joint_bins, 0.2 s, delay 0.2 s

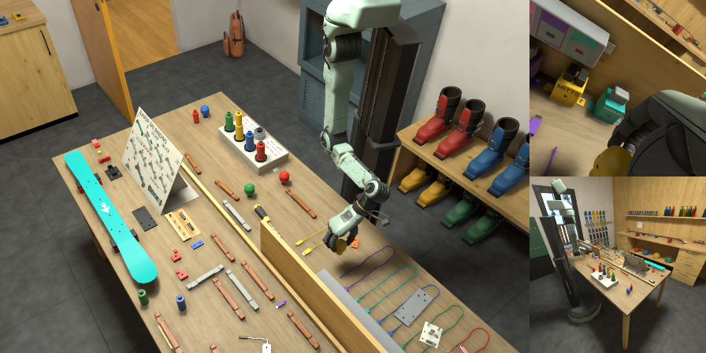R joints -98 0 103 -38 -100 81, 148 415 932, 0 0 -100, 99 15 0, 39, tips 20 25 149, 31 83 150, 8 83 150, -13 50 70. Torso joints 812. Base. Camera 622 1339 2298, -14 -69 -71, -98 19 0

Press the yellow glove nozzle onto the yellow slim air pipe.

147 120 148 128 124 111 53 128 130 128 128 127 128 128 127 127 128 128 128 128 128 128 128
